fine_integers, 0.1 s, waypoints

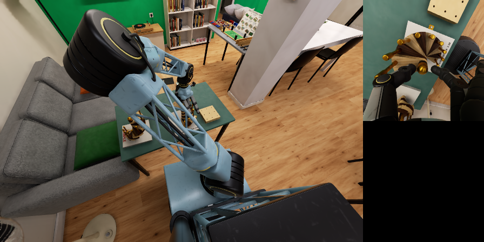R 577 22 974, 0 0 -100, -92 -40 0, 37, tips 0 -31 176, 30 124 157, 0 29 178, -30 125 157. Base. Camera 9 186 1638, 54 -14 -83, -25 -97 0
57671,2249,97430,26287,-17174,27,3670,0,-3098,17585,3034,12436,15714,0,2902,17783,-3034,12454,15709,0,0,0

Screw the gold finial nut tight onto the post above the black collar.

57692,2199,97518,28126,-13960,18,3668,0,-3051,17573,3034,12406,15751,0,2864,17774,-3034,12503,15679,-69,-1,2
